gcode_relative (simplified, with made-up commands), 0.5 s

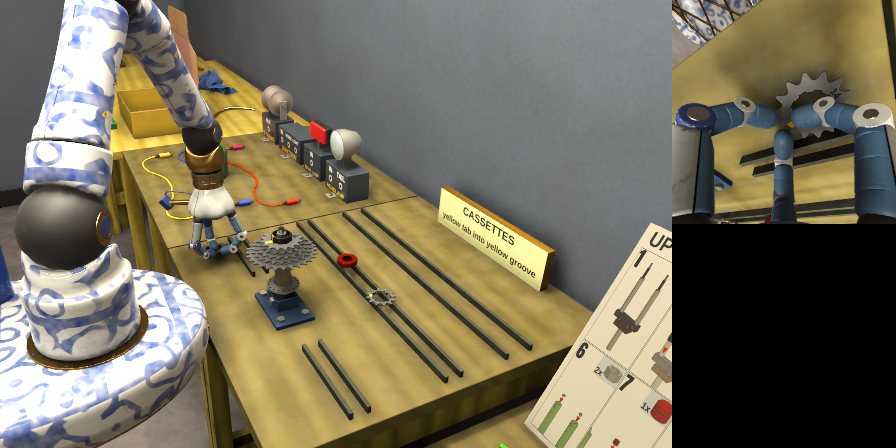R 318 267 14, 0 -11 -99, 86 50 -6, 15, tips 0 -15 132, 14 8 132, -13 7 132. Base. Camera 75 -716 603, 41 78 -46, 89 -46 2

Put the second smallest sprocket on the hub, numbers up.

G91 G1 X0.0 Y0.6 Z10.0 A0.0 B0.0 C0.0 S0.2
